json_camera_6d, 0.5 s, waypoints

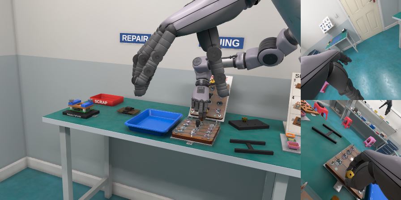R 245 74 1192, -4 97 25, -23 24 -94, 22, tips 15 30 124, 22 67 125, 5 67 125, -11 40 66, -27 37 59. L 46 -19 371, -4 97 25, 100 5 -6, 96, tips 15 12 123, 26 -105 124, 5 -106 125, -16 -106 122, -40 -102 103. Base. Camera 421, 4 -97 -25
{"right": {"position": [0.245, 0.074, 1.192], "rotation": [0.973, 0.092, -0.211, -0.227, 0.238, -0.944], "gripper": 0.022, "thumb": [0.015, 0.030, 0.124], "index": [0.022, 0.067, 0.125], "middle": [0.005, 0.067, 0.125], "ring": [-0.011, 0.040, 0.066], "little": [-0.027, 0.037, 0.059]}, "left": {"position": [0.046, -0.019, 0.371], "rotation": [0.068, -0.249, 0.966, 0.997, 0.052, -0.056], "gripper": 0.096, "thumb": [0.015, 0.012, 0.123], "index": [0.026, -0.105, 0.124], "middle": [0.005, -0.106, 0.125], "ring": [-0.016, -0.106, 0.122], "little": [-0.040, -0.102, 0.103]}, "base": [0.000, 0.000, 0.000]}

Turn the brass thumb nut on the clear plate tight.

{"right": {"position": [0.245, 0.075, 1.192], "rotation": [0.695, 0.203, -0.690, -0.718, 0.155, -0.678], "gripper": 0.001, "thumb": [0.019, 0.064, 0.110], "index": [0.021, 0.047, 0.119], "middle": [0.005, 0.050, 0.119], "ring": [-0.011, 0.040, 0.060], "little": [-0.027, 0.037, 0.056]}, "left": {"position": [0.046, -0.019, 0.371], "rotation": [0.068, -0.250, 0.966, 0.997, 0.052, -0.056], "gripper": 0.096, "thumb": [0.015, 0.012, 0.123], "index": [0.026, -0.105, 0.124], "middle": [0.005, -0.106, 0.125], "ring": [-0.016, -0.106, 0.122], "little": [-0.040, -0.102, 0.103]}, "base": [0.000, 0.000, 0.000]}
